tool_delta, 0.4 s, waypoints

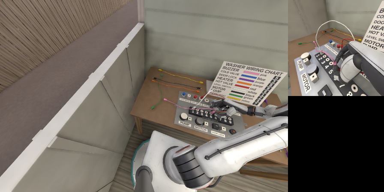R 532 695 309, -61 78 -13, -24 -2 97, 0, tips 23 50 155, 27 79 158, 9 64 88, -14 61 79, -32 60 72. Base. Head 22 56. Camera 751, 0 83 55, 100 0 0

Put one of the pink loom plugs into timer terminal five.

R496499505500500500500t503516492i502483490m500500500r500500500l501500499 B500500500
